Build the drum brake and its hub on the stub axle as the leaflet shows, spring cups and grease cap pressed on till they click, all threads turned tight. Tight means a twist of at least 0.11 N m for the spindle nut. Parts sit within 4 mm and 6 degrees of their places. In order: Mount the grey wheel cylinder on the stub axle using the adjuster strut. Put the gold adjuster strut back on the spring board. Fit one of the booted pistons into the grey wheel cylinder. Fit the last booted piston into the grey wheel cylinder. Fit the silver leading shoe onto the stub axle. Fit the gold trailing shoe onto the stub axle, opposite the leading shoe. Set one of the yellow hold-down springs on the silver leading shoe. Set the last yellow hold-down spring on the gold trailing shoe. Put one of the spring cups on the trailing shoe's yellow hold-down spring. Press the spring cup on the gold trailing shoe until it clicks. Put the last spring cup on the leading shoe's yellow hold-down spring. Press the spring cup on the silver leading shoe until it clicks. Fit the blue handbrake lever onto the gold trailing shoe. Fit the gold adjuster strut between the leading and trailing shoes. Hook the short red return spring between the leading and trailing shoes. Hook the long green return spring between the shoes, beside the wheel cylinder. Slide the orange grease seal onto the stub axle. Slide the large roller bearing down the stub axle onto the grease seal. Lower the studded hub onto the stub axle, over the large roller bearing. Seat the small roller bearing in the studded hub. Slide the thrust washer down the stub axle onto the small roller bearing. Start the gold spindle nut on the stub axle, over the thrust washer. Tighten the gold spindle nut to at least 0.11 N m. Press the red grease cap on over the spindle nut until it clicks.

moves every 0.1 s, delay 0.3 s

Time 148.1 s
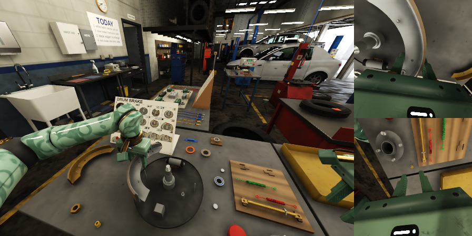C530 R599585284500600500525500597032e634529222 L464603328499600500403499524042e396560304 E514531

hold
hold
hold
hold
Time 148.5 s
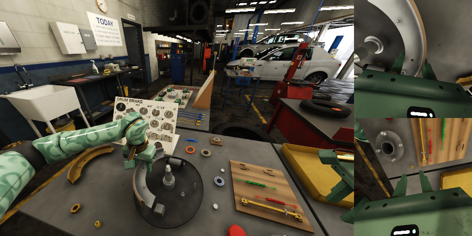C530 R599585284500600500525500597032e635529221 L467609327500600500403500524042e398563304 E514531

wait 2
L501499500
L502501501499499500500
L502505501
L500509500500500500500
L499513499
L499515499
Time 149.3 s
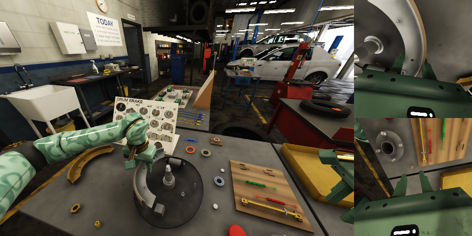C530 R599585284500600500525500597032e635529222 L467609327500600500403500524042e399564305 E514531

L500514499
L500512499
L500507499500501500500
L501503500501501500500
